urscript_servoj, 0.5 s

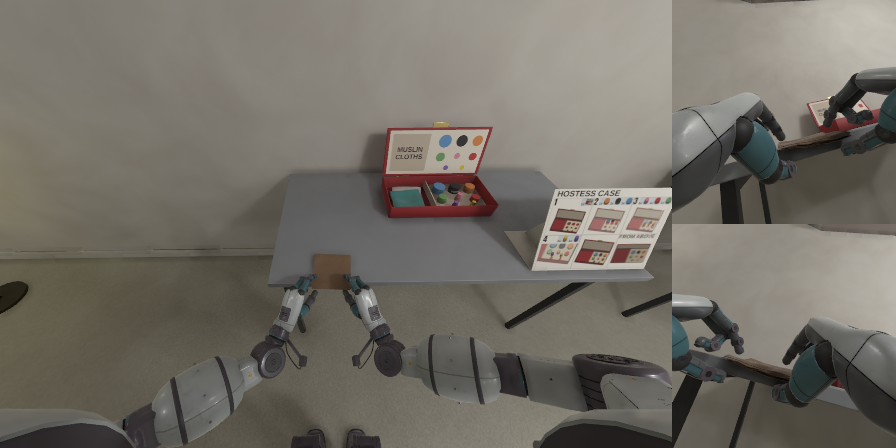R joints 35 44 -90 102 -92 -65 143, 493 -37 3, 77 48 -43, 49 0 87, 26, tips 21 26 153, 22 90 155, 9 54 92. L joints 8 42 -55 103 -109 -45 149, 492 79 1, 78 -45 -44, -50 -1 -87, 26, tips 21 -26 153, 22 -90 154, 9 -54 93. Torso joints 554. Base. Head 0 48. Camera 127 0 733, 67 0 -74, 0 -100 0
servoj([0.6049, 0.7681, -1.5759, 1.7877, -1.5972, -1.1317, 2.4911]) # right
rq_move(200) # right
set_thumb([0.021, 0.026, 0.153]) # right
set_index([0.022, 0.090, 0.155]) # right
set_middle([0.009, 0.054, 0.092]) # right
servoj([0.1463, 0.7289, -0.9570, 1.8010, -1.9047, -0.7901, 2.6069]) # left
rq_move(199) # left
set_thumb([0.021, -0.026, 0.153]) # left
set_index([0.022, -0.090, 0.154]) # left
set_middle([0.009, -0.054, 0.093]) # left
set_torso([0.554])
set_base([0.000, 0.000, 0.0000])
set_head([0.0004, 0.8366])

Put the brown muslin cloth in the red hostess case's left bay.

servoj([0.6171, 0.7608, -1.5754, 1.7702, -1.5964, -1.1280, 2.5018]) # right
rq_move(199) # right
set_middle([0.009, 0.055, 0.092]) # right
servoj([0.1625, 0.7217, -0.9554, 1.7867, -1.9009, -0.7804, 2.6144]) # left
set_base([0.000, 0.000, 0.0001])
set_head([0.0020, 0.8364])
